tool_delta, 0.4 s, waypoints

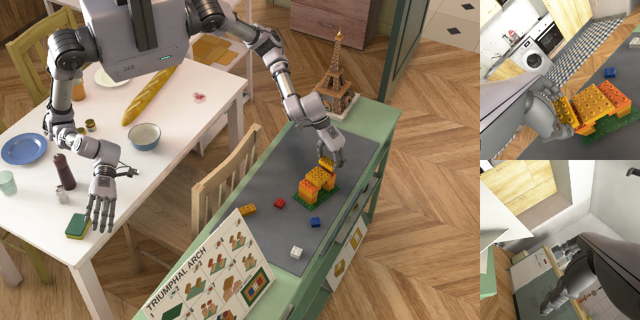R -426 1253 948, -18 71 -68, 33 -61 -72, 96, tips 15 -12 123, 26 105 124, 5 106 125, -16 106 122, -40 102 103. L 283 1424 1346, 0 100 0, -69 0 72, 57, tips 15 -11 124, 24 -83 125, 5 -83 125, -12 -43 56, -28 -40 51. Base. Camera 2356, -2 72 69, 100 3 0

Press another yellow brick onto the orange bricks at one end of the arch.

R500500500500500500500 L505499502500500501486t505453485i498525496m500523494r500500500l500500500 B500500500
